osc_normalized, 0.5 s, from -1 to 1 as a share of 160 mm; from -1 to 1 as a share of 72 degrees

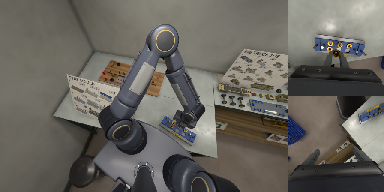R 331 -431 1157, 1 0 -100, 29 96 0, 110. L 292 -44 895, 0 0 -100, 6 -100 0, 23. Base. Head 35 61. Camera 25 35 1576, 39 27 -88, 57 -82 0

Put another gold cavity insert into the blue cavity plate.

[0.000, 0.000, 0.000, 0.000, 0.000, 0.000, -1.00, -0.072, -0.084, -0.303, 0.005, -0.002, -0.007, 1.00, 0.000, 0.000, 0.000, 0.000, 0.000]
